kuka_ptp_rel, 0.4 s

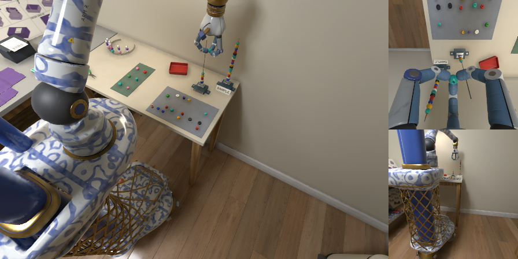R joints -5 39 -38 81 24 68 -95, 560 -173 1028, 0 0 -100, 51 86 0, 13, tips 0 -14 131, 13 7 131, -13 7 131. Torso joints 562. Base. Camera -61 -405 1479, 50 21 -84, 47 -88 6

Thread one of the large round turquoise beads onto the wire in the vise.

PTP_REL {A1 -1.47, A2 1.21, A3 -0.62, A4 -10.58, A5 -0.15, A6 8.93, A7 5.28}
GRIP(0.0)
